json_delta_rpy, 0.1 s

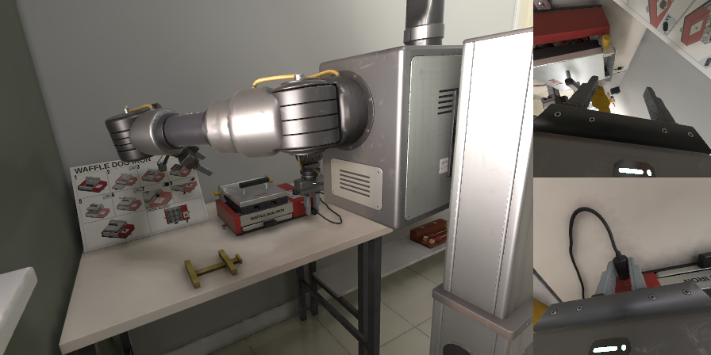R 470 -50 41, 0 -1 -100, 6 100 -1, 22. L 716 236 225, 31 -72 -62, 87 -6 50, 80. Base. Camera -311 540 452, 85 -45 -27, -49 -87 -9

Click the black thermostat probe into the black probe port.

{"right": {"position": {"x": 2.5, "y": 0.0, "z": 0.3}, "grip": 0.00}}
